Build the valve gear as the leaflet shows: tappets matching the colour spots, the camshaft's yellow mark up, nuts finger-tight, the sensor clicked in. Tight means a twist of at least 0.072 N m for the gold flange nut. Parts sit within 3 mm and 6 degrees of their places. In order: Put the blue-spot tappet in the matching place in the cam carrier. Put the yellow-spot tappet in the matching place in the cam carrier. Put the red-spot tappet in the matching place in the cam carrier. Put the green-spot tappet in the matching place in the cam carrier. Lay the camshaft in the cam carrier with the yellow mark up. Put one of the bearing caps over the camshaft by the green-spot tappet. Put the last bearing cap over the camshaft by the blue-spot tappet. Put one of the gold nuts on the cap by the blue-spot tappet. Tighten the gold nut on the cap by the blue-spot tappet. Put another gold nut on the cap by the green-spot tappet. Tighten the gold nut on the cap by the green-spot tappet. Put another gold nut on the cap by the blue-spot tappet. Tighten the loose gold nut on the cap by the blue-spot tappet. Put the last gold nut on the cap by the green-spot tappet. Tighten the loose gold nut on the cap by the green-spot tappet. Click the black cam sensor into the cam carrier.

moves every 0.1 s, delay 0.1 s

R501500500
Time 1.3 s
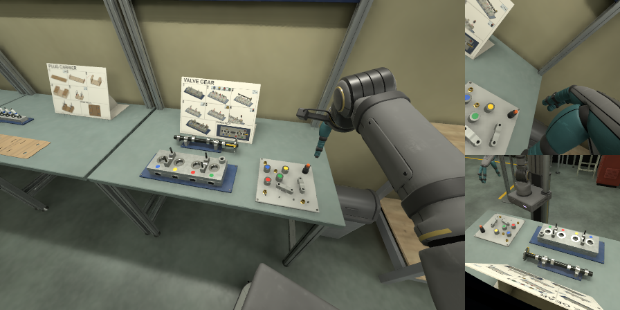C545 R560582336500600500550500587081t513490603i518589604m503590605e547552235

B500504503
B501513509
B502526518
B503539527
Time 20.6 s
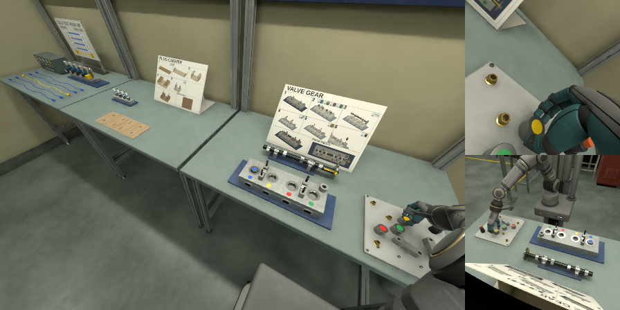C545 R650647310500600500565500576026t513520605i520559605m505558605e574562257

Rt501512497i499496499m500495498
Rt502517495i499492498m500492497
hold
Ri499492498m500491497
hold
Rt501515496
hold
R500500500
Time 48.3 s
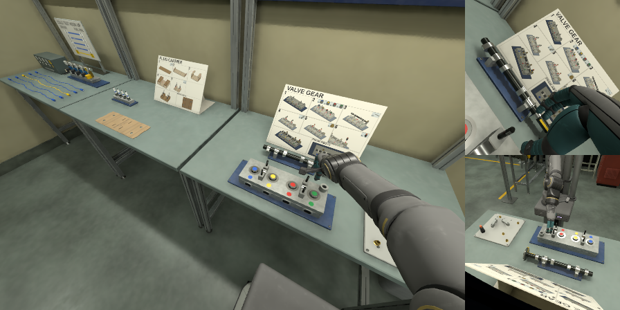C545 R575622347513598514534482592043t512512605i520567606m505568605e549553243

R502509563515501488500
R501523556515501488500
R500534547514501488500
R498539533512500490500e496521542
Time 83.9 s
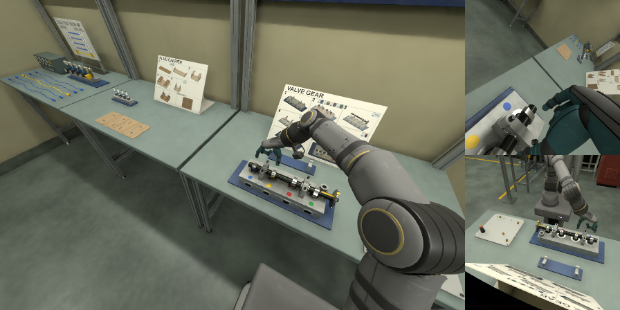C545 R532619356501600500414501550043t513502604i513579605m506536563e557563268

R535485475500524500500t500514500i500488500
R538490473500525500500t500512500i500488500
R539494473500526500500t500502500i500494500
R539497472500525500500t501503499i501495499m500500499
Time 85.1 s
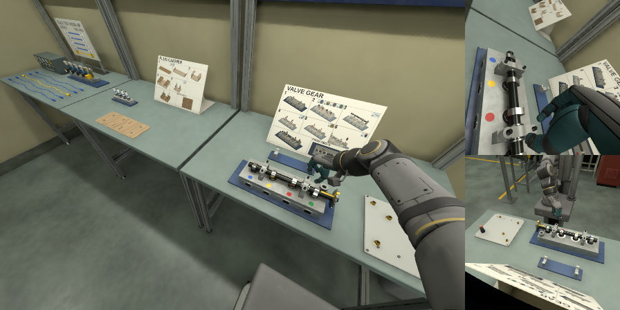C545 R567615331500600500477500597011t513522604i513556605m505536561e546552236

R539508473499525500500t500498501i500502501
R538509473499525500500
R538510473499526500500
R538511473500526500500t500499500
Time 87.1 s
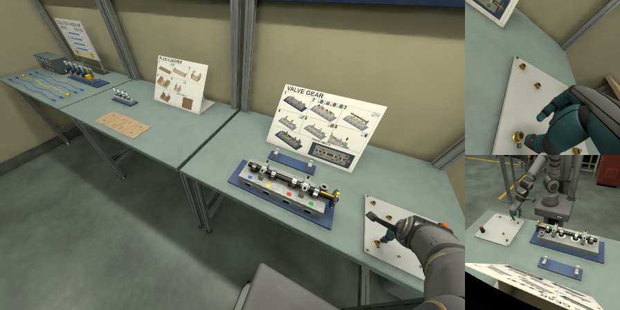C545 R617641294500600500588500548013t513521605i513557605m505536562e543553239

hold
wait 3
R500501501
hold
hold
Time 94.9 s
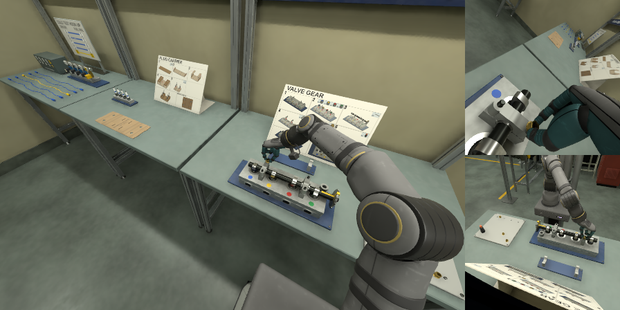C545 R535626364500600500419500559002t514528604i514549606m505538553e561567273

R500499498499538500500
R500500498499554499500
R500500498500564499500
R500499498501565499500
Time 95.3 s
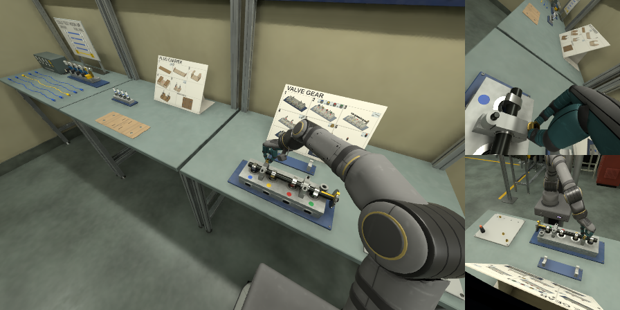C545 R535627363500600498442501582002t513529604i513549605m505538553e556562268

R500499499501564500500
R500499499501564500500
R501499500501566499500
R501499500501570498500
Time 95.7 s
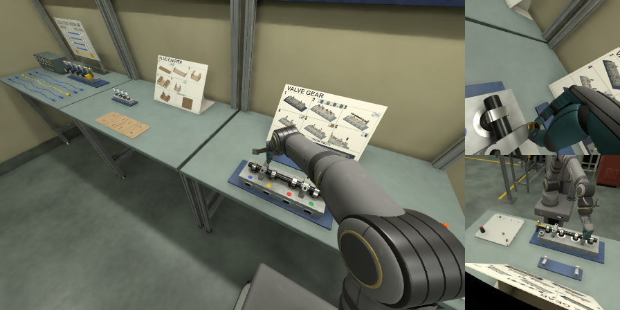C545 R534627363499600498519502598002t512529604i513549605m505538553e544559262

R501498501501573498500
R501498501501575497500
R500499500501573497500
R500499500500568498500
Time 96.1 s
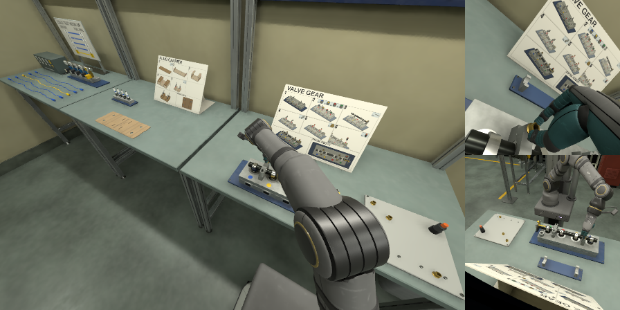C545 R535626363499600499583502555003t511527604i513548605m505538553e533564269

R499499499500553498500t503508498i501493498
R500499499500525499500t501501500i500499500
R500499499500494499500t501499500i500501500
R501499500500463500500t501498500i500501499
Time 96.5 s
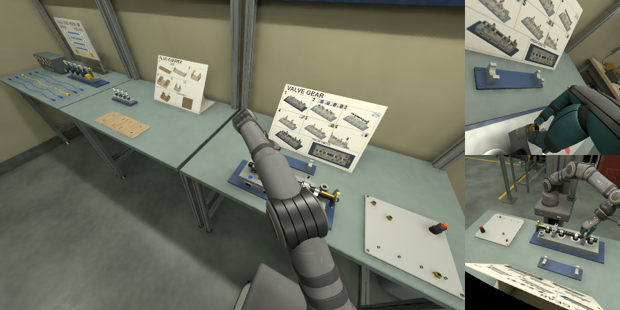C545 R535626363500600500600500507004t510527604i513549606m505538553e527578282

R501500500500442501500t501498500i500502500
R500500499500430501500t501498500i500502500
R500500498500426501500t501496500i499505500m500500502
R499500498500426500500t501496500i499505500m500498504
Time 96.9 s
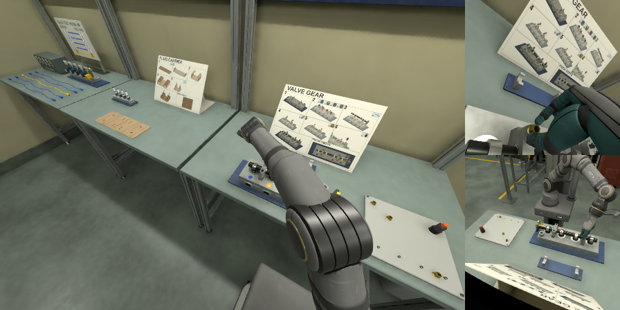C545 R535626363499600499579501562008t511524605i513551605m505538553e531566271

R500499498500428501500t501498500m500499506
R500499499501431501500t501501500i500502500m500500503
R502498500501434501500m500500502
R502498501502435501500m500500502
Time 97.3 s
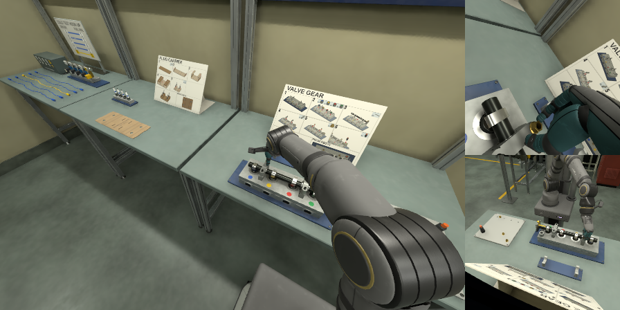C545 R534627363500600497520503598012t512521605i512556605m505536558e542559262

R502498502502434501500
R501497502501431502500m500500502
R501497502501427503500m500500502
R501496501500425503500
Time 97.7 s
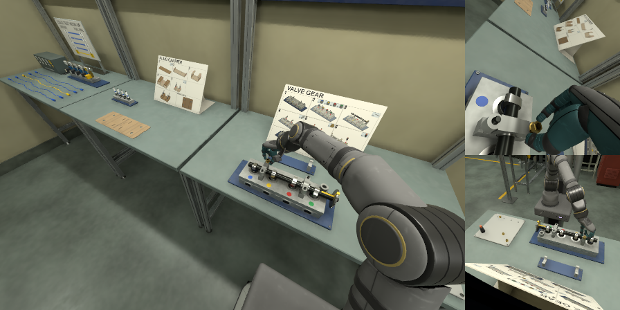C545 R534627363502600498442503582011t513523604i513556605m505536560e554561266

R501497501500424504500m500501502
R502498500500436503500t500505500i500496500
R503501499500455502500
R503502498500475501500t500505500i500495500
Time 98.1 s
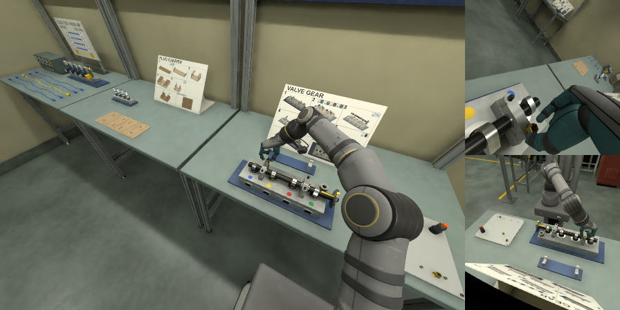C545 R534626363501600500401501517008t513525605i513554605m505537562e563575282

R502501498499489501500t500505500i500495500
R501500499t500505500i500497500
Rt501503499i501497499
Rt501508497i501492497m500500498
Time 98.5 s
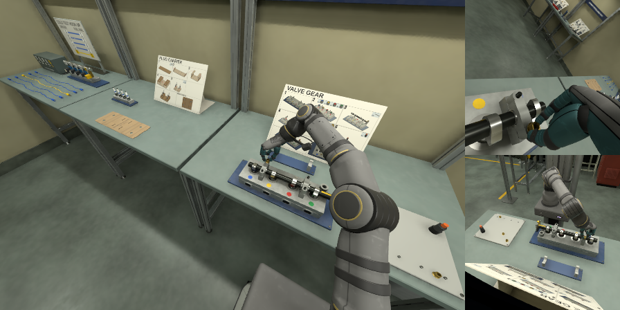C545 R534626363500600500400500502004t512528605i513552606m505537562e562582287

Rt502512495i502487495m500500497
R501500500500505500500t502513495
R501499500500525500500t502513496i502487496m500500497
R500499500500547500500
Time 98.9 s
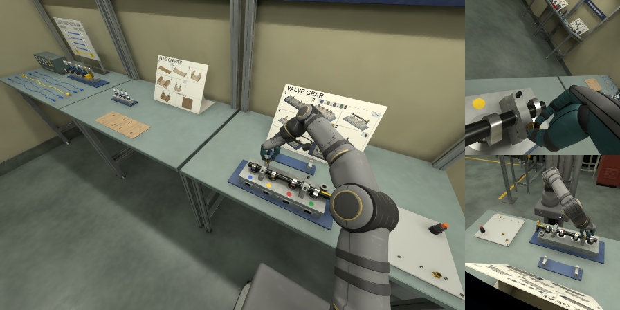C545 R534627363500600499400500505002t513529604i513550605m505537560e562583287

R500499499500565499500m500500497
R501500499500572499500
R502500499500575499500
R502500499501574499500t502515495i502489496m500500498
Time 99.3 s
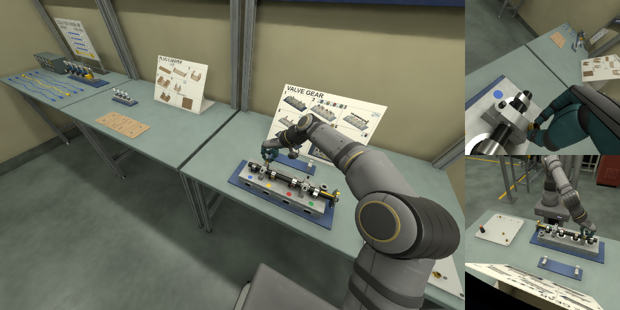C545 R534627363501600498425502566002t513528604i513549605m505537557e561567274

R502500499501571500500
R501500499501567500500
R500500499501565500500t502513495i502488495m500500498
R500499500501565499500
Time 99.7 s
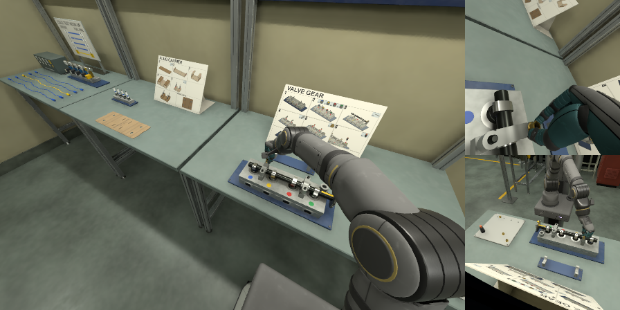C545 R535627363499600498493502600002t513530604i513550605m506537555e549559263

R501499501501568498500
R501499501501571497500t501511496m500501499
R501499501501574497500
R501498501501575497500
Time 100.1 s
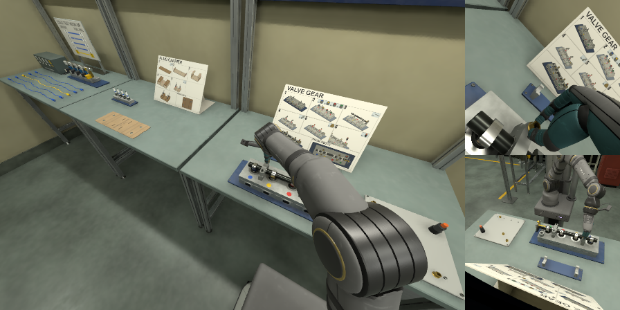C545 R535627363498600498563503578002t513529604i513550605m506538553e537561265

R500499501501571497500
R500499500500561498500
R500499500500540498500t502507498i501495498
R500499499499514499500t501500500i500501500
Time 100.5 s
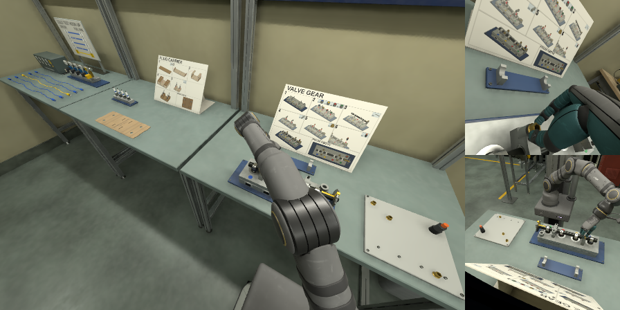C545 R535627363499600500599501514003t511528604i513549605m506538553e528573278

R501499500499484499500t501499500i500501500
R501499500500457500500t502498500i500502500
R501499499500439500500t501498500i500502500
R500499498500429501500t501498500i500503500
